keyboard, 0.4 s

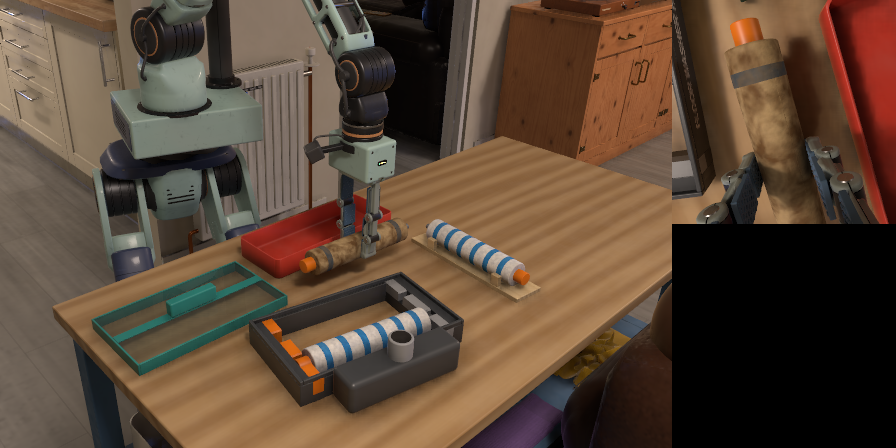R 45 541 986, -1 100 0, -63 -1 78, 40. Base. Camera 611, 1 46 89, 100 -2 0

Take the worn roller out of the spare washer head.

> f32 x9
